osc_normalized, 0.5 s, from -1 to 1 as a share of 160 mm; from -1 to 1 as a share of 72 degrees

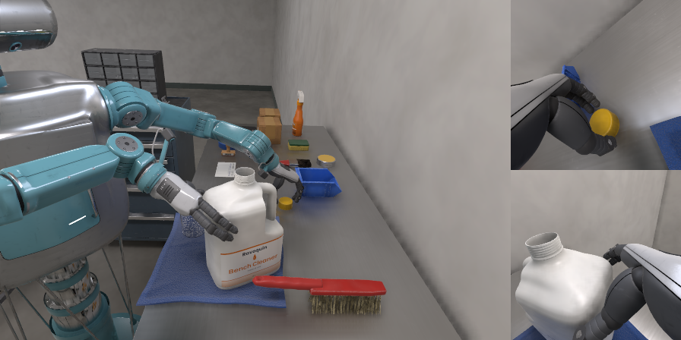R 431 252 1088, 18 71 -68, 97 -25 0, 96, tips 15 -32 110, 21 126 110, 4 126 112. L 355 589 930, 0 0 -100, -50 -87 0, 55, tips 16 -14 124, 21 -84 126, 4 -83 126. Camera 827 -55 1456, -61 64 -47, 71 70 3

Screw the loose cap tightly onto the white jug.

[0.011, 0.030, -0.030, 0.000, 0.000, 0.000, -1.00, -0.001, 0.035, 0.027, 0.000, -0.034, 0.023, 0.000, -0.032, 0.026, 0.001, 0.001, -0.031, 0.000, 0.000, 0.000, -0.11, -0.001, 0.003, 0.000, 0.002, 0.025, 0.000, 0.000, 0.026, 0.000]
